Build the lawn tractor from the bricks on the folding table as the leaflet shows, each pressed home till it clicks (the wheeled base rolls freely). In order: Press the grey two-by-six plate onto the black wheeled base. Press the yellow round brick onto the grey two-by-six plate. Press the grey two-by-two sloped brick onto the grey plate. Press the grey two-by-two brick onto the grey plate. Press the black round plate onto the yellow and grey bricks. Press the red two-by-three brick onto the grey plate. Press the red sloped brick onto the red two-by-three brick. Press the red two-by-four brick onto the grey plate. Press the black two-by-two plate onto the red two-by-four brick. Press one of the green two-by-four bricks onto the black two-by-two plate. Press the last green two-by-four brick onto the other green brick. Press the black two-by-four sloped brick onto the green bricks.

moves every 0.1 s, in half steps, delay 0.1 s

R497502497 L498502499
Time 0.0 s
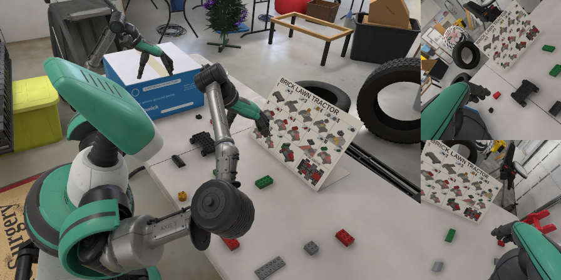C538 R524636436500600500596500529096t515488623i521606624m504606625r487607622l472604602e503616346 L450637524499600501404500471096t515512623i521394624m504394625r487393622l472396602e372654520

R497494497 L497494497
R491474498501500498500e505496511 L491478498499500498500e536492519
R489454499e501480510 L489460499e542480524
R489446499e494466510 L495448495e536458519
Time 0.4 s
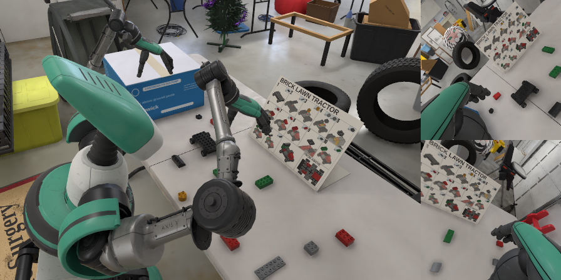C538 R523630436501600501596498529096t515488623i521606624m504606625r487607622l472604602e502612347 L449631524501600500404501471096t515512623i521394624m504394625r487393622l472396602e376653523

R495452497e495470512 L497450497e528450513
R501460498e495472512 L501456498e519452509
R504472499e496476509 L506468498e514458505
R502482501e500482508 L504480501e509466504
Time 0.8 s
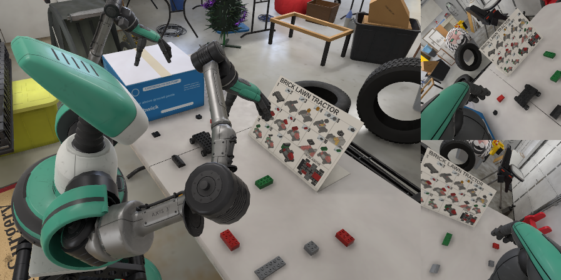C538 R523621436501600501596499529096t515488623i521606624m504606625r487607622l472604602e500604347 L449621524500600501404500470096t515512623i521394624m504394625r487393622l472396602e379645524

R502494501499500502500e502492508 L502492501500502500500e509478502
R499504498e504504509 L499502498e509488502
R499506498500500500500
hold
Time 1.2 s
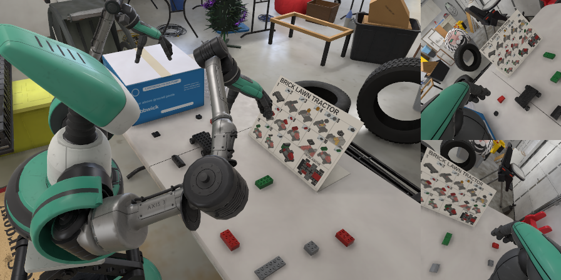C538 R524621436500600500596500529096t515488623i521606624m504606625r487607622l472604602e500603348 L450621524500600501404500471096t515512623i521394624m504394625r487393622l472396602e380644524

R498498499 L499498498500500500500
hold
B502501508
B506502522
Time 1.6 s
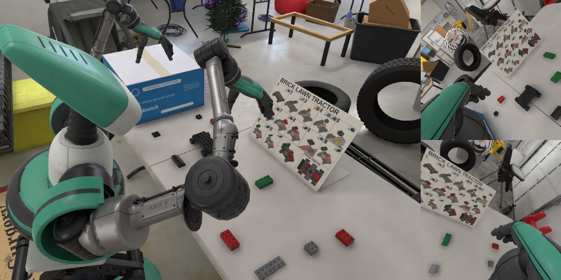C538 R523620437500600501595500530096t515488623i521606624m504606625r487607622l472604602e500602349 L449620525500600501405500470096t515512623i521394624m504394625r487393622l472396602e379644525

B510504537
B513506551
B516508561
B518509568
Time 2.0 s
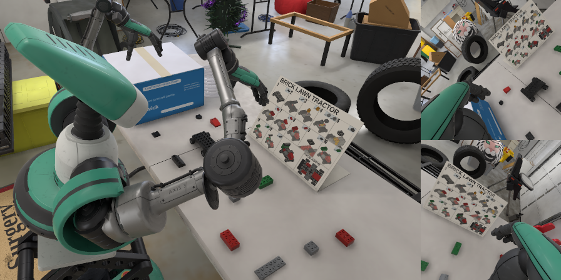C538 R521620459500600500590500543096t515488623i521606624m504606625r487607622l472604602e511603366 L435620534500600501410500457096t515512623i521394624m504394625r487393622l472396602e366643524

B518509569
B517508565
B515504557
B511500545
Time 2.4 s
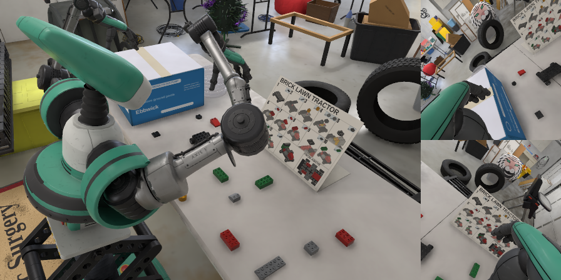C538 R514621487499600500580500560096t515488623i521606624m504606625r487607622l472604602e521603394 L415621544499600501420499440096t515512623i521394624m504394625r487393622l472396602e347643521

B507500532
B503500516
hold
hold
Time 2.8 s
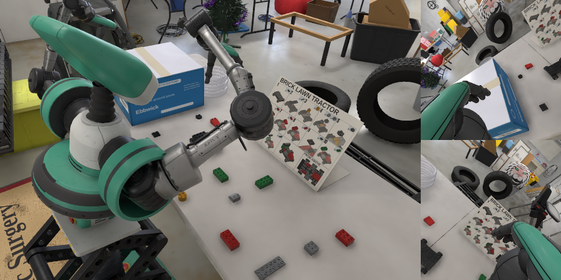C538 R508620495501600500576499565096t515488623i521606624m504606625r487607622l472604602e522602403 L405620546500600501424500435096t515512623i521394624m504394625r487393622l472396602e342644518

hold
hold
hold
hold
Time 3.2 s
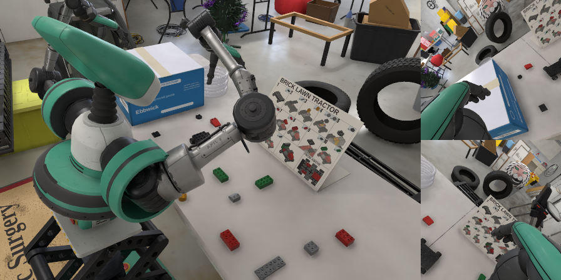C538 R510621494500600501576500565096t515488623i521606624m504606625r487607622l472604602e522602403 L407620546499600501424500436096t515512623i521394624m504394625r487393622l472396602e343644518

hold
hold
hold
R498502499
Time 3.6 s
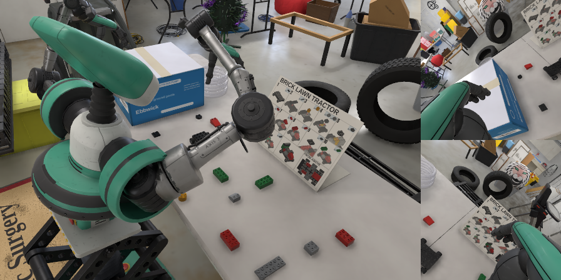C538 R510620494500600501576500565096t515488623i521606624m504606625r487607622l472604602e522602403 L407620545499600501424500436096t515512623i521394624m504394625r487393622l472396602e343644518

R495502497 L496502499
R495508495499500504500
R495516495501498510500
R492524494501496518500e512520497 L498502499
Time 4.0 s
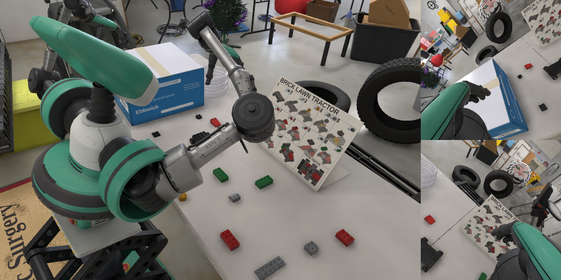C538 R509622493496600501576502565096t515488623i521606624m504606625r487607622l472604602e523604402 L407620545499600501424500436096t515512623i521394624m504394625r487393622l472396602e343644518

R489534490500496525500e514520490
R484540486500496531500e518526483
R481542482500496537500e522538482
R476544479499496544500e522540475
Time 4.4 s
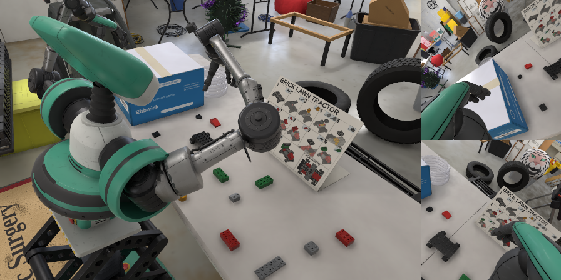C538 R505630491474597500571519567096t515488623i521606624m504606625r487607622l472604602e527608397 L407620545499600501424500436096t515512623i521394624m504394625r487393622l472396602e342644518

R473544476501498551500e523544471
R468542471503502557500e524550465
R465536468502506564500e522550457
R462526465502508572500e519554454
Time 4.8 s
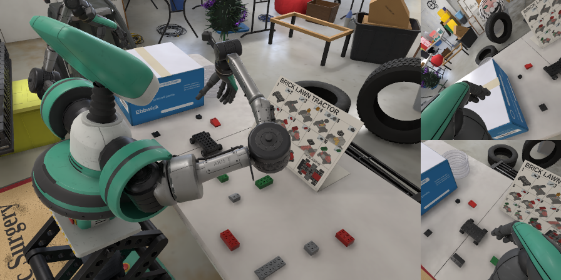C538 R498638485436577502558546567096t515488623i521606624m504606625r487607622l472604602e532617386 L407620545499600501424500436096t515512623i521394624m504394625r487393622l472396602e342644518

R464516464502512576500e516558450
R470502465501518581500e510554446
R480492464500524585500e505554441
R495482466499530589500e499554434
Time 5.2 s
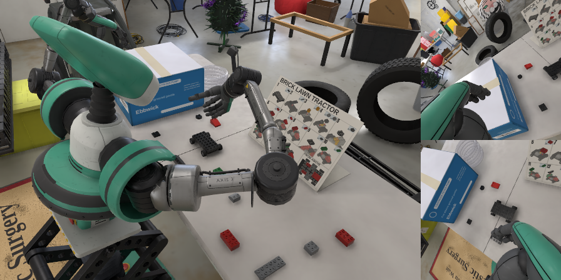C538 R490637478405528513530573562096t515488623i521606624m504606625r487607622l472604602e534628371 L407620545499600501424500436096t515512623i521394624m504394625r487393622l472396602e343644518

R513476470496536592500e492550432
R532474473492542595500e485544429
R555478475490548596500e479538427
R578490473486552597500e473532429
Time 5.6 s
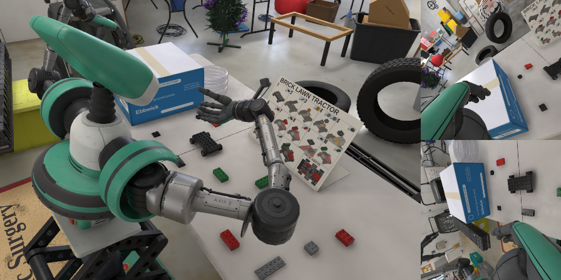C538 R498629474417463542491583555096t515488623i521606624m504606625r487607622l472604602e530636352 L407620545499600501424500436096t515512623i521394624m504394625r487393622l472396602e343644518

R596506470482556598500e466522428
R611528464476558597500
R618552454474560596500
R617576442469562595500
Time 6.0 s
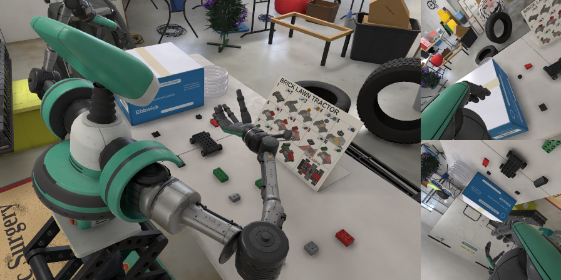C538 R525633468484435574456572554096t515488623i521606624m504606625r487607622l472604602e520639333 L407620545499600501424500436096t515512623i521394624m504394625r487393622l472396602e343644518

R607598428467562594500
R593616413464560592500
R573630402464560590500
R554632392464558592500
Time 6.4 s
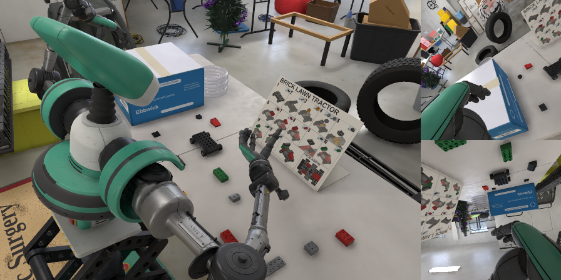C538 R549659450556472578439549562096t515488623i521606624m504606625r487607622l472604602e505633320 L407620545499600501424500436096t515512623i521394624m504394625r487393622l472396602e343644518

R537626389469558595500e470466481
R523612392476560597500
R509596400483560600500
R501580409491562598500
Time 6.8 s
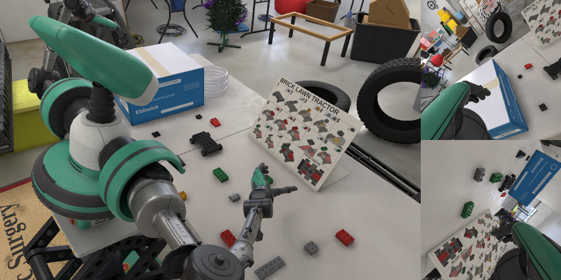C538 R556686425581538545446517582096t515488623i521606624m504606625r487607622l472604602e496623315 L407620545499600501424500436096t515512623i521394624m504394625r487393622l472396602e342644518

R491564418495564590500
R482550426497562583500e501494502
R476538434500560577500e506490507
R473528445501554568500e508490506
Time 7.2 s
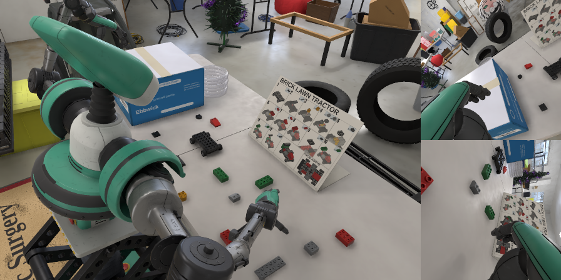C538 R552700408552585512486495599096t515488623i521606624m504606625r487607622l472604602e492617314 L407620545499600501424500436096t515512623i521394624m504394625r487393622l472396602e343644518

R473518453501550560500e510494506
R471512462501544551500e512496507
R473506470501536543500e515496509
R477504477499530535500
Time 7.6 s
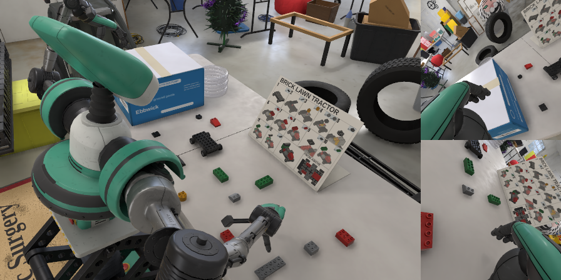C538 R545703400516599501522495597096t515488623i521606624m504606625r487607622l472604602e490613314 L407620545499600501424500436096t515512623i521394624m504394625r487393622l472396602e342644518

R483502482499524527500
R486502487501516518500
R491500490501510510500
R496500493499504504500
